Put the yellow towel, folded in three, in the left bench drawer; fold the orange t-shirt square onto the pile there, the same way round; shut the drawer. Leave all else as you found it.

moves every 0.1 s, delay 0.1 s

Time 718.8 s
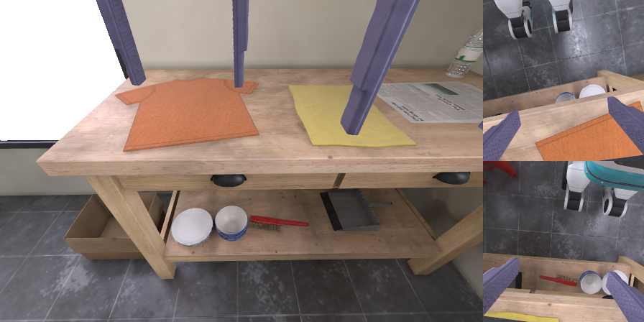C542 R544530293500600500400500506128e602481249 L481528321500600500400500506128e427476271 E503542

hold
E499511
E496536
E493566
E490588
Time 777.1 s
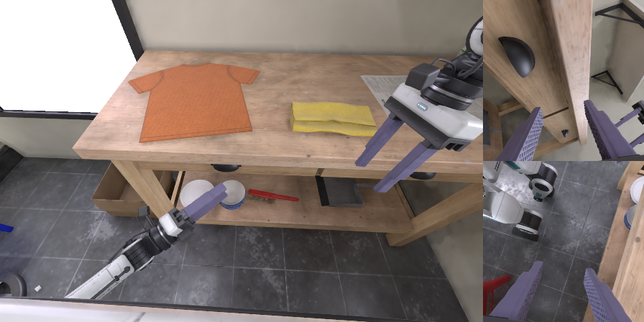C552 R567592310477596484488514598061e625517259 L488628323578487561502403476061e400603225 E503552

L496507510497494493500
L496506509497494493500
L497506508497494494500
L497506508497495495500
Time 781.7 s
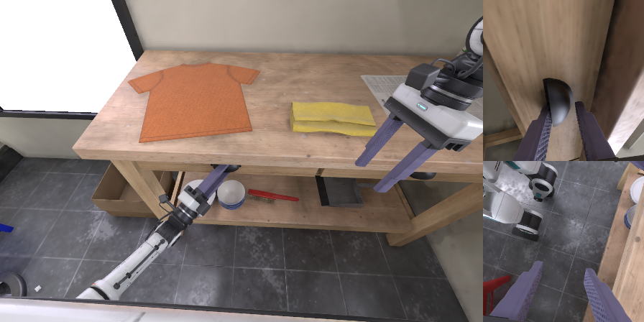C552 R567592309477596484488514598061e625517259 L488636350563480575489402483035e420611240 E503552

L499504476e491499485
L499504475
L499504478
L499504481
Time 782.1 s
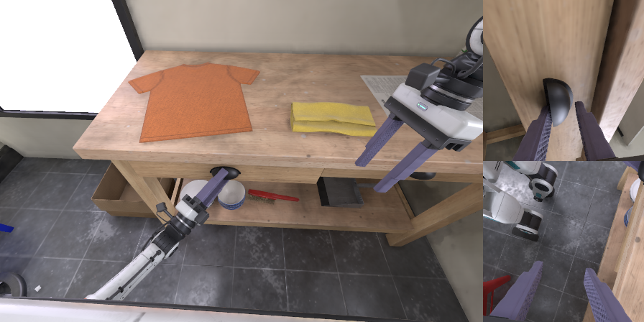C552 R567592310477596484488514598061e625517259 L488636342563479575489402482035e418611235 E503552

L499504484
L499504487
L499504491
hold
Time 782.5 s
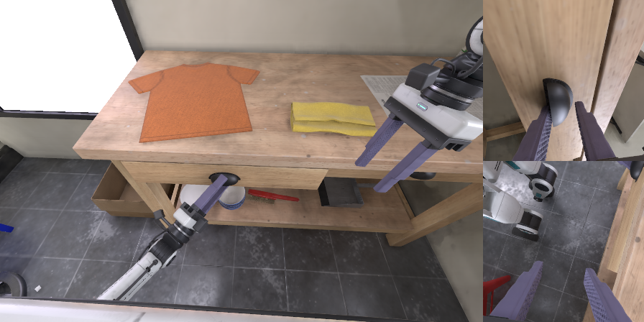C552 R567592310477596484488514598061e625517259 L488636337563479575489402482035e416610230 E503552

hold
hold
L499504494
L499503489
L499502485
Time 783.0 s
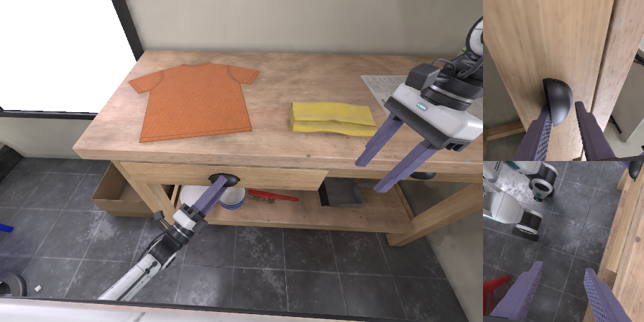C552 R567592310477596484488514598061e625517259 L487636336563479575489402482035e416610229 E503552

L499501484
L499501483
L499500481
L498500479
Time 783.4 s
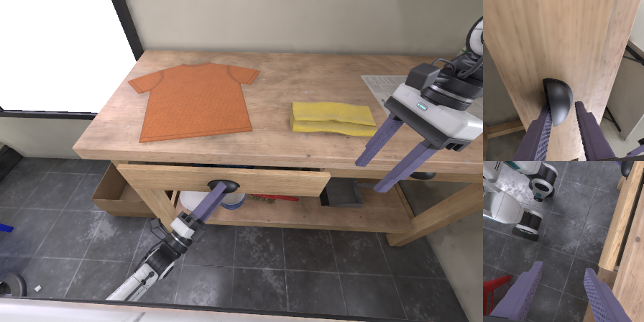C552 R567592310477596484488514598061e625517259 L487636330563480575489402482035e415610223 E503552

L498500478
L498500477
L498500476
L498500475
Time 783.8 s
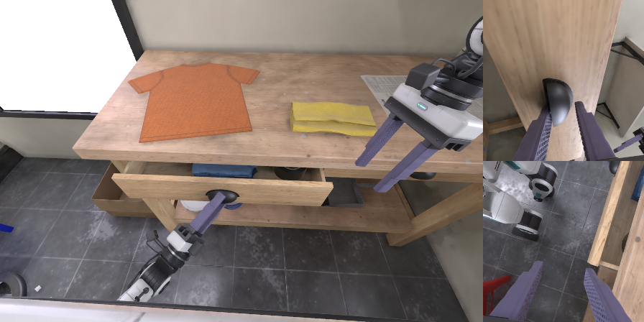C552 R567592310477596484488514598061e625517259 L487636321563480575490402483035e414608216 E503552

L498500475
L498500474
L498500474
L498500474
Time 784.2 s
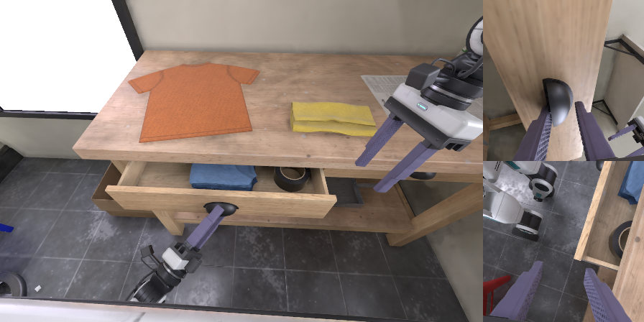C552 R567592310477596484488514598061e625517259 L486636310563480575490402483035e412606208 E503552

L498500475
L498500476
L498500476
L498500477
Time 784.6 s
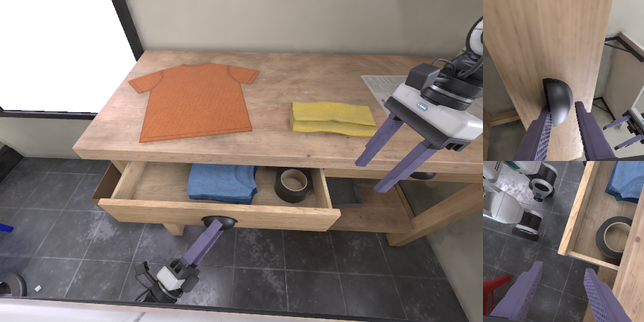C552 R567592310477596484488514598061e625517259 L486636302563480575490402483035e411603201 E503552

L498500479e494494492
L498500482
L498500485
L498500490
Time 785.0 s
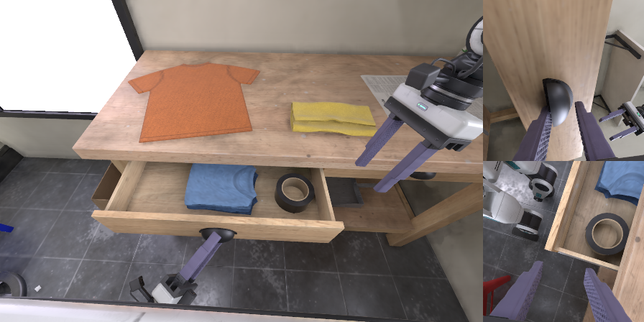C552 R567592310477596484488514598061e625517259 L485636293563480575490402483035e410600196 E503552

hold
hold
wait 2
L499500501 B499500500
L499500503 B497500500
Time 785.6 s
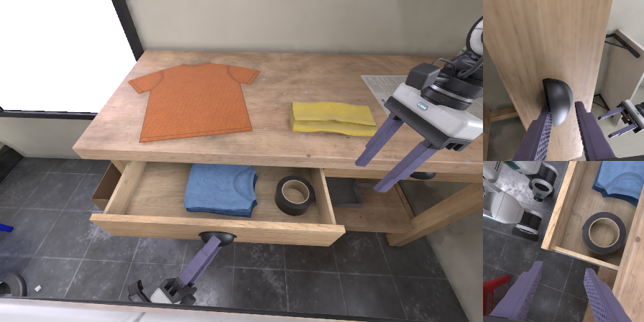C552 R567592310477596484488514598061e625517259 L485636291563480575490402482035e410599195 E503552

L499500505 B495500500
L499500507 B493500500
L499500509 B492500500
L499500510 B490500500
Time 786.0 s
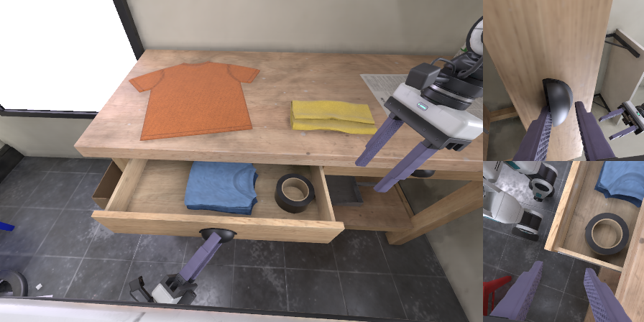C552 R567592310477596484488514598061e625517260 L485636294563480575490402482035e410600197 E503552

L499500512 B489500500
L499500513 B488500500
L499500514 B487500500
L499500515 B485500500
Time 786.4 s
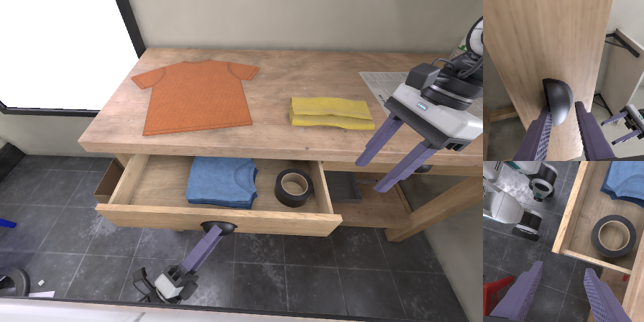C552 R567592310477596484488514598061e625517260 L485636299563480575490402482035e410602200 E503552

L499500516 B485500500
L499500516 B485500500
L500500516 B484500500
L500500517 B484500500
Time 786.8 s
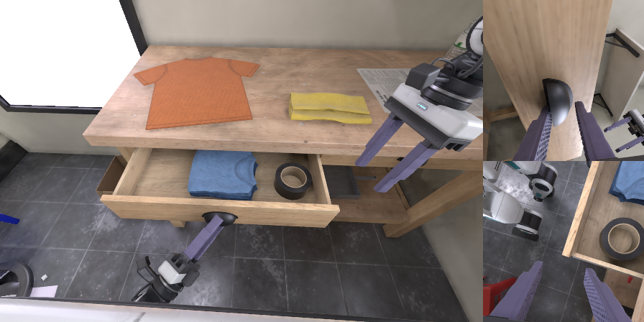C552 R567592310477596484488514598061e625517260 L486636305563480575490402482035e411604205 E503552

L499500517 B484500500
L499500516 B484500500
L499500516 B485500500
L499500515 B485500501
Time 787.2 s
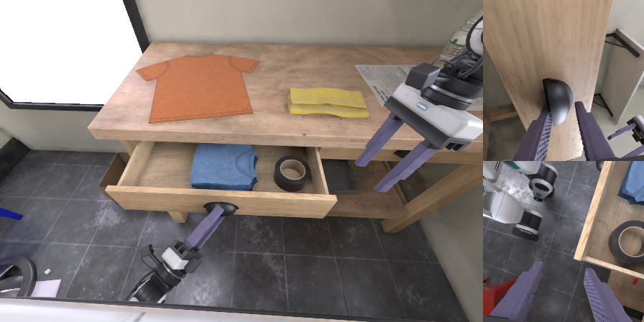C552 R567592310477596484488514598061e625517260 L486636313563480575490402482035e412606210 E503552

L499500515 B486500501
L499500513 B487500500
L499500512 B489500500
L499500511 B490500500
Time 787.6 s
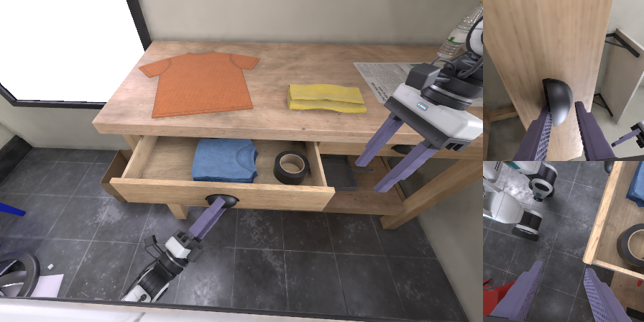C552 R567592310477596484488514598061e625517260 L487636319563480575490402482035e413607214 E503552

L499500510 B491500500
L498500508 B492500500
L498500506 B494500500
L498500504 B496500500
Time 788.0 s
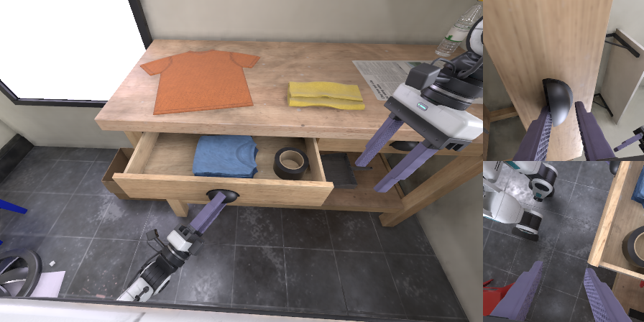C552 R567592310477596484488514598061e625517260 L487636322563480575490402482035e413608217 E503552

L498500503 B497500500
hold
hold
hold
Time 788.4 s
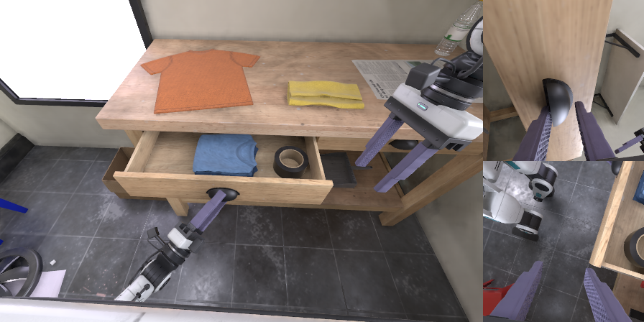C552 R567592310477596484488514598061e625517259 L487636324563480575490402482035e414608218 E503552

L499500496500500500500
L499500491
L499500485
L499500481
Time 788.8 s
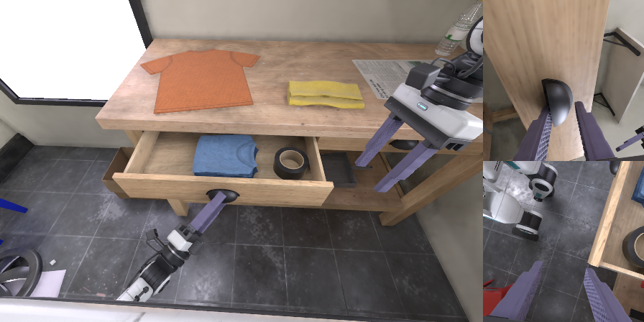C552 R567592310477596484488514598061e625517259 L487636321563481575492402482034e414608216 E503552

L498500480
L498500480
L498500480
L498500479
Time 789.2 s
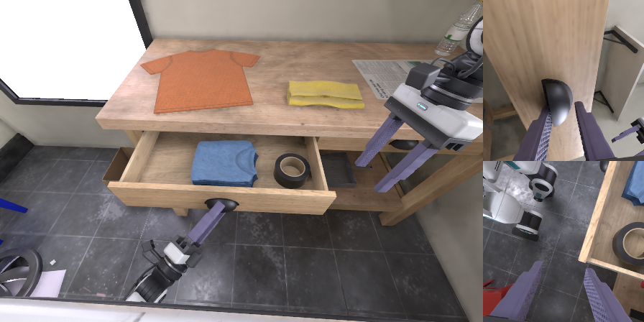C552 R567592310477596484488514598061e625517259 L486636314563481575492402482034e413606210 E503552

L498500480
L498500482
L498500485
L498500487
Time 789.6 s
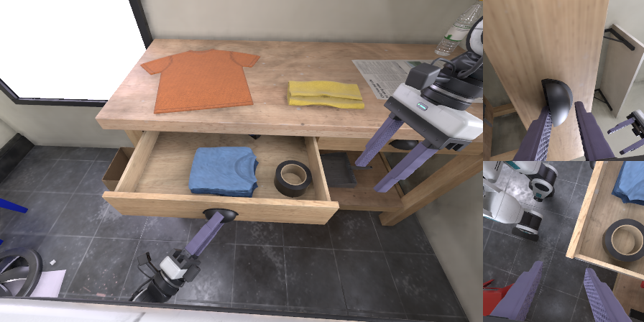C552 R567592310477596484488514598061e625517259 L486636306563481575492402482034e412604205 E503552

L499500492
L499500496
hold
hold
L499500495
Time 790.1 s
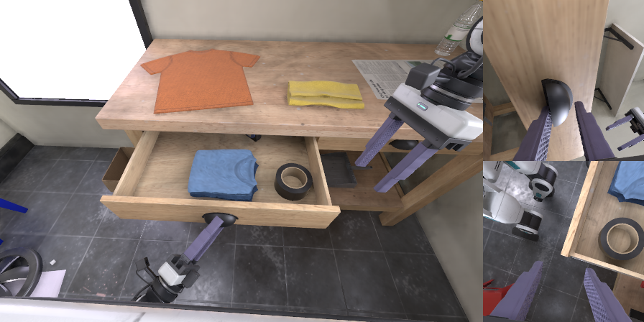C552 R567592310477596484488514598061e625517259 L486636304564481575492402481034e412603202 E503552

L498500492
L498500489
L498500488
L498500489
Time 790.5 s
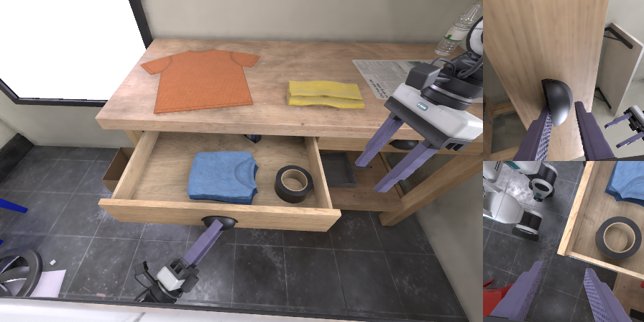C552 R567592310477596484488514598061e625517259 L486636301564481575492402481034e411603201 E503552

L498500491
hold
L499500497
hold
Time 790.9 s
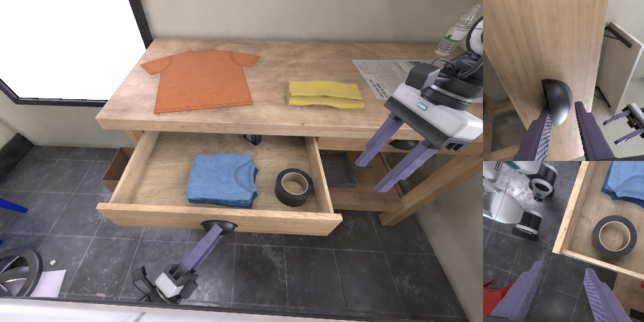C552 R567592310477596484488514598061e625517259 L486636299564481575492402481034e411602199 E503552

hold
L498500495
L498500492
L498500489
L498500488
L498500489
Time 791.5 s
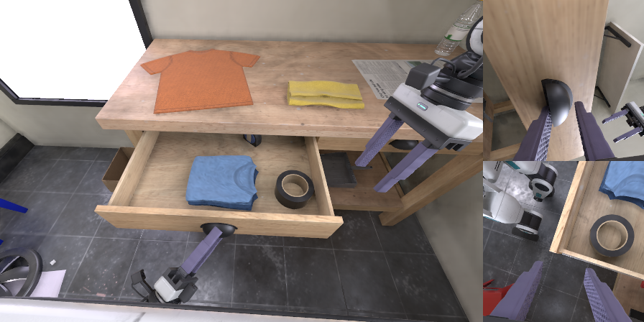C552 R567592310477596484488514598061e625517259 L485636296564481575492402481034e411601197 E503552

L498500491
L498500494
hold
hold
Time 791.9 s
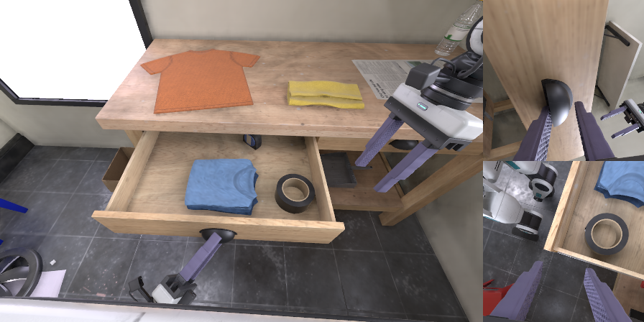C552 R567592310477596484488514598061e625517259 L485636293564481575492402481034e411600195 E503552

L499500499499501497528
hold
hold
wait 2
L499500499
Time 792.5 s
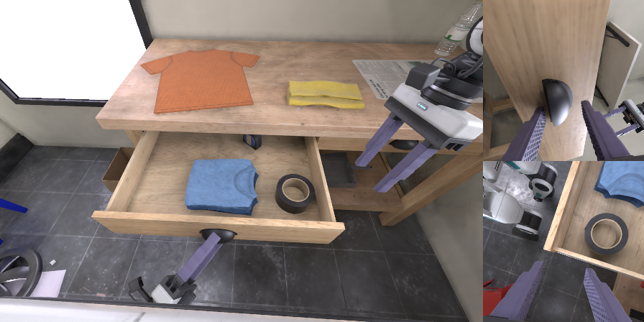C552 R567592310477596484488514598061e625517259 L485636293564480575491402482062e411600195 E503552

hold
L497500499
L494500498
L490500496
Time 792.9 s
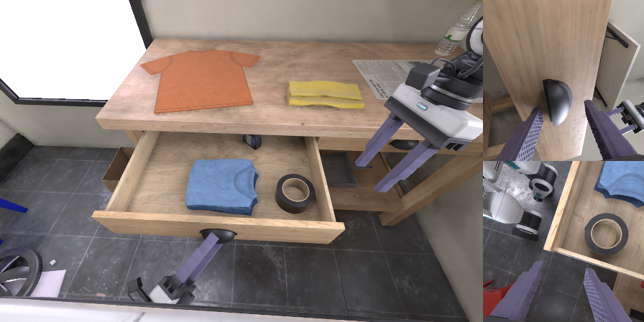C552 R567592310477596484488514598061e625517259 L484636292564480574490402482062e410599195 E503552

L488499495
L486500493
L483500492
L480500490500499500500
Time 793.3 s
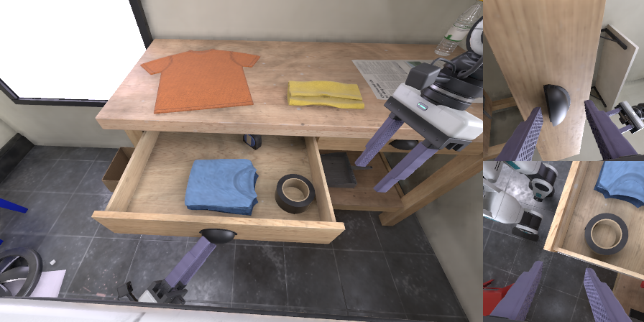C552 R567592310477596484488514598061e625517259 L478636290564480574490402483062e407597194 E503552

L478500488500498500495
L475500487499497500500e489487491
L472501485498496501491
L469501482498496501500
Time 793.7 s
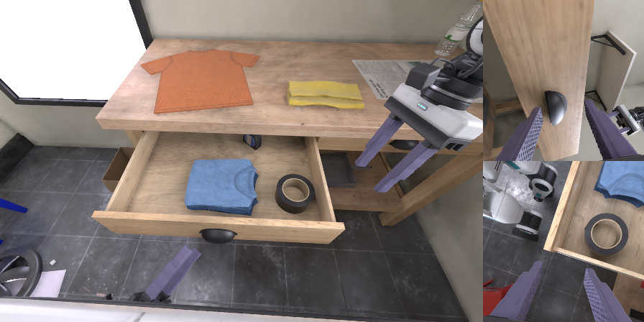C552 R567592310477596484488514598061e625517259 L468636284561481577491402484058e403592191 E503552

L467500480499496500495
L464500479499495500500
L463501478498495500485
L462501478498495500500
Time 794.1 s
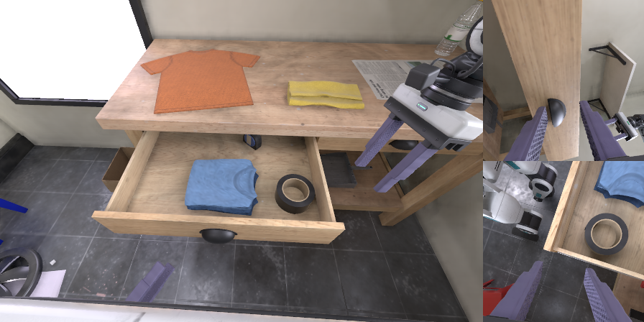C552 R567592310477596484488514598061e625517259 L452636275556484581493401486037e398584184 E503552

L461501478498494500486
L461501478497494500500
L462502477498494501490e493484493
L463502478498495501500
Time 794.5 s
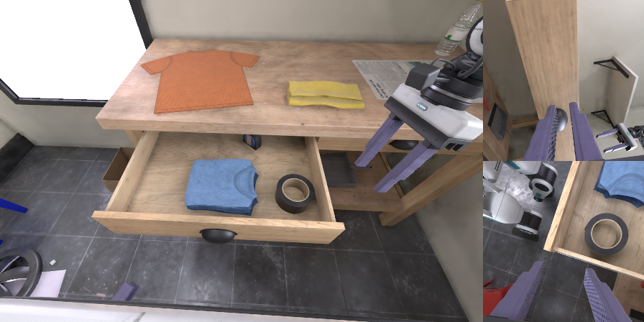C552 R567592310477596484488514598061e625517259 L435637265550488586495401490009e395576179 E503552

L465501480498495500492
L469501482499496500500
L475502484499497500500
L485501491
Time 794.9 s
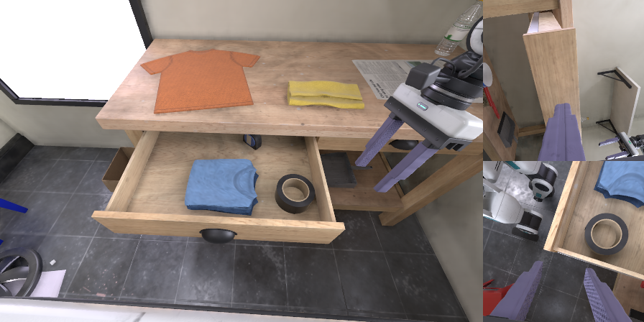C552 R567592310477596484488514598061e625517259 L420637256544491589496400492000e393571178 E503552

L495500497500499500500
hold
hold
hold
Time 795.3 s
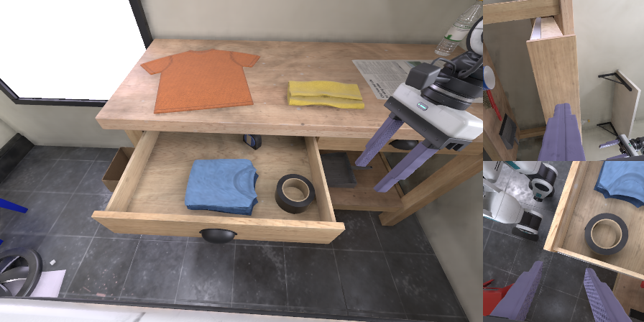C552 R567592310477596484488514598061e625517259 L418637255543492590496400492000e393570177 E503552

hold
L501500500
hold
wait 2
B504500500
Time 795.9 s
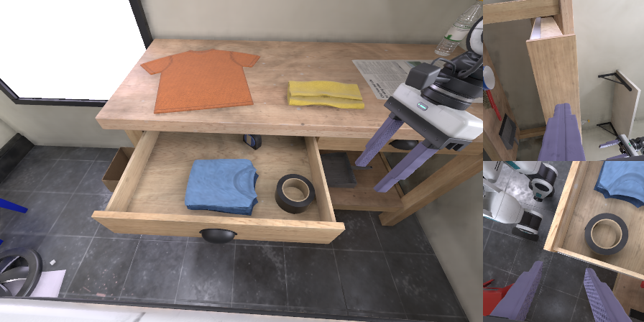C552 R567592310477596484488514598061e625517259 L418637255543491590496400492000e393570177 E503552

B516500500
B532500500
B545500500
B550500500
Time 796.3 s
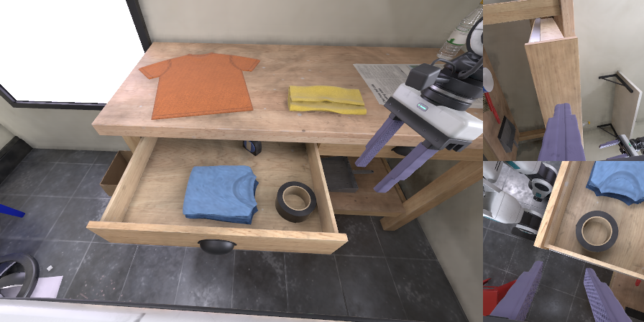C552 R567592310478596484488514598061e625517257 L418637255543491590496400492000e393570175 E503552

B547500500
B537500500
B522500500
hold
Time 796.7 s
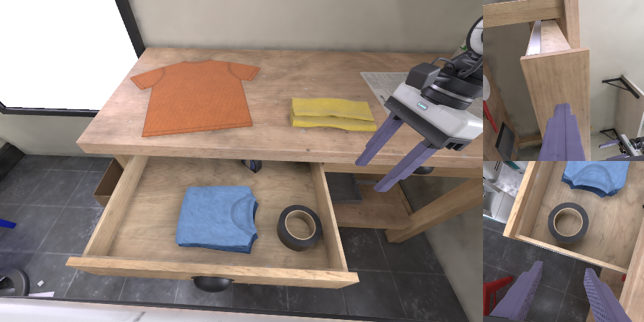C552 R567592309477596483488514598061e625517259 L418637255543492590496400493000e393570177 E503552

hold
hold
hold
hold
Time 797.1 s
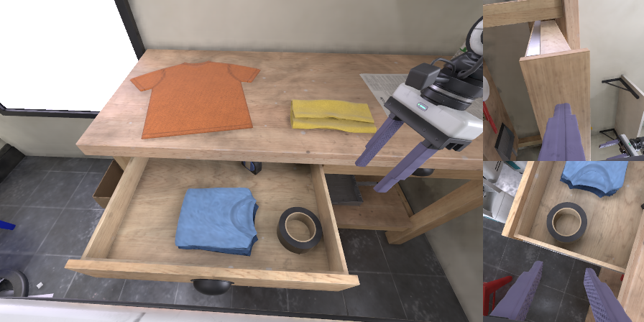C552 R567592310478596484488514598061e625517260 L418637255543491590496400492000e393570177 E503552

hold
R498499506501503500500
R495498512502507500500
R494498515502509500500
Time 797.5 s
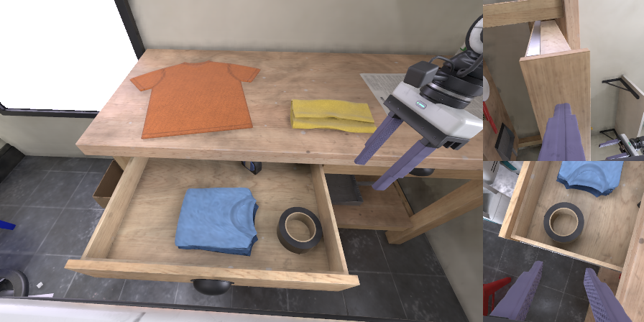C552 R567591311477596485492513599061e625517260 L418637255543492590496400492000e393570177 E503552

R493498517502510500500
R493498519503511500500
R493497520504512500500
R493497520503513501500
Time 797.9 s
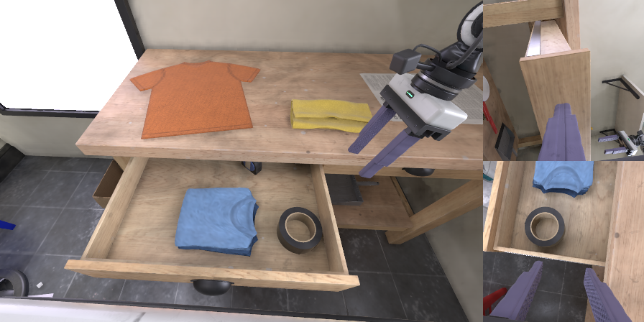C552 R564591319475597493508509599061e623516262 L418637255543492590496400492000e393570177 E503552

R492498521503513501497
R492498522504514500497
R492498523504515500500e493492506
R492498523504515500500
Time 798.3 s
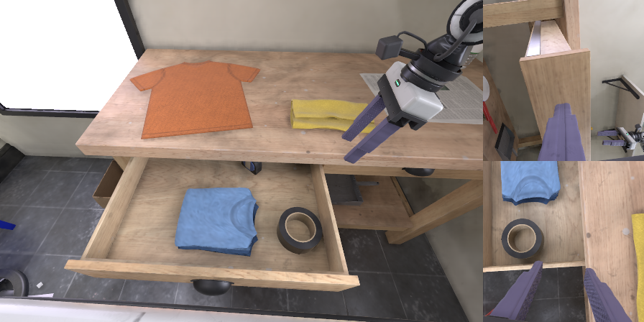C552 R560589329474597503528505596058e620514265 L418637255543492590496400492000e393570177 E503552

R491498524505515500500
R492499524505516500500
R493499524504517500500
R492498524504517500500
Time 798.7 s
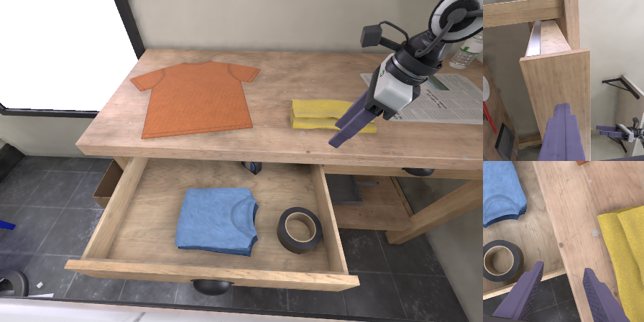C552 R557589339477596515551499586058e617511269 L418637255543492590496400492000e393570177 E503552

R492499523505517501497
R493499523505517501500
R493499523505517500500
R494499522505517500500
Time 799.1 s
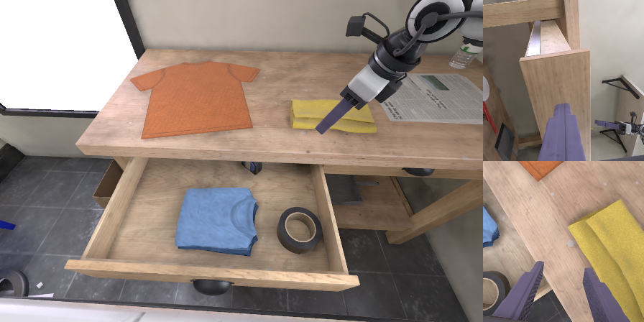C552 R553588350482595527571494570056e612509273 L418637255543492590496400492000e393570177 E503552

R494499521505518500500
R494499521505518500500
R495499521505517500500e484498512
R495500519504515500500e486501511
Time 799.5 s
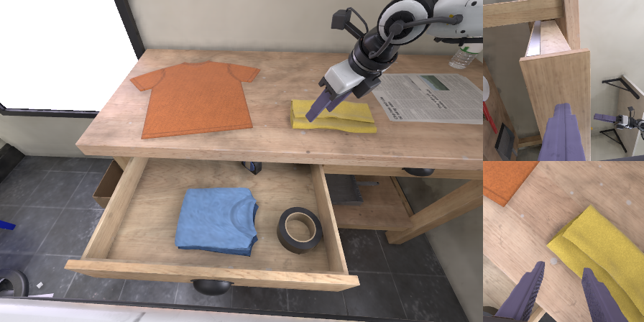C552 R551588359490592537587490548055e605506278 L418637255543492590496400492000e393570177 E503552

R495501518503512500500
R494502517503511500500
R495502516503511500500
R496503516503510500500
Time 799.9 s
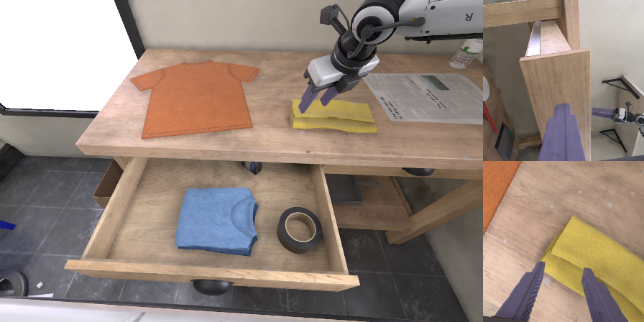C552 R548589367498591542595488529055e598506283 L418637255543492590496400492000e393570177 E503552

R496504515503510500500
R496505514503510500500
R496504513503509500500
R496505512503509500500
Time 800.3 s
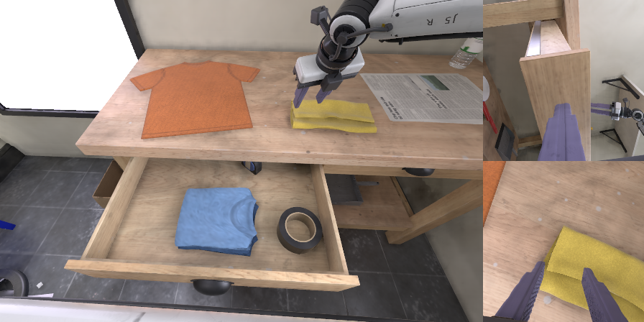C552 R547590374505589546598488514055e590507288 L418637255543492590496400492000e393570177 E503552

R497505511503509500500
R497505510502508500500e491509507
R498505509502507500500e493511507
R498505508502507500500e491508506
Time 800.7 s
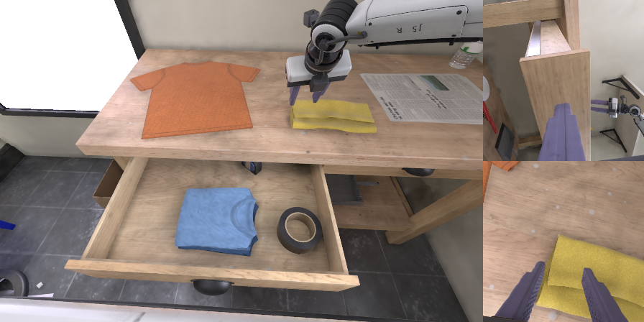C552 R545593378511587547599487501055e585510291 L418638255543492590496400492000e393570177 E503552

R498504507502507500500
R498504506502506500500
R499504506501505500500
hold
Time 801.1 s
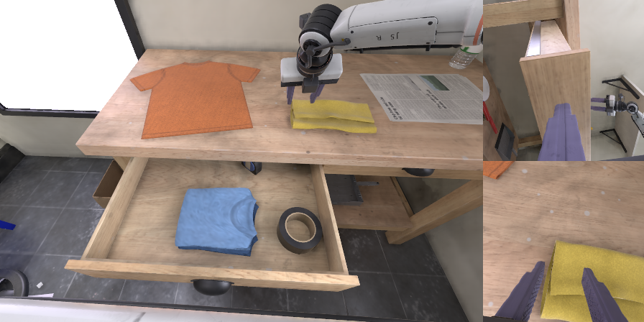C552 R545595381516586548599488490055e580513294 L418638255543492590496400492000e393570177 E503552

R500500501501501500500
hold
hold
R503504501
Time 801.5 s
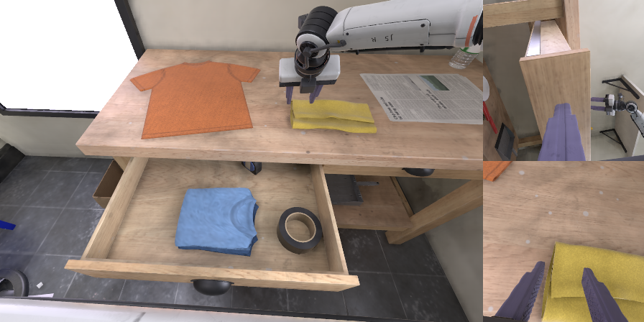C552 R545595382516586549599488488055e579513294 L418638255543492590496400492000e393570177 E503552

R505508502
R507511503
R507511503
R506512502
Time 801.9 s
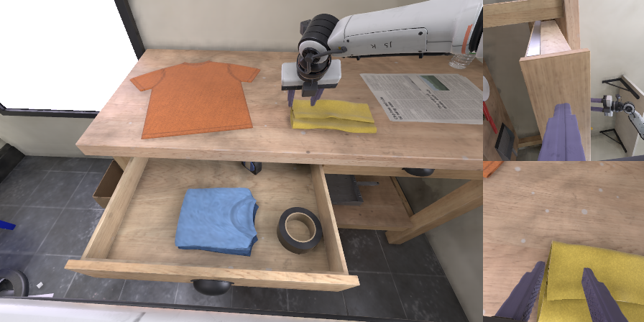C552 R546598383516586549599488489055e580515295 L418638255543492590496400492000e393570177 E503552

R504512502
R502511502
R501511501
R500509500
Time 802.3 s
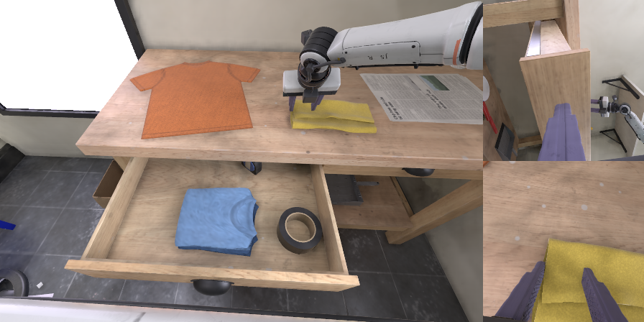C552 R548604384516586549599488489055e580518295 L418638255543492590496400492000e393570177 E503552

R500507500
R500506500499500500497
hold
hold
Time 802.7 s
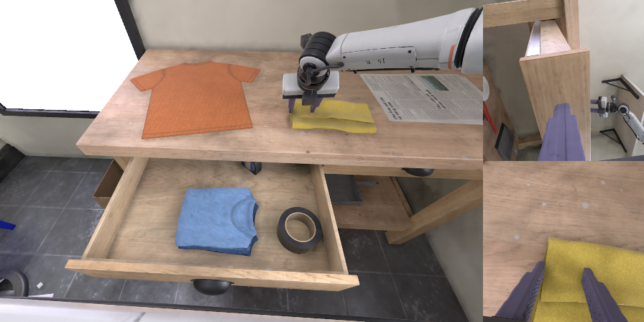C552 R548605384516586549599488488055e580519296 L418638255543491590496400492000e393570178 E503552

R500505500500500500496
hold
R501505499499500499503
hold
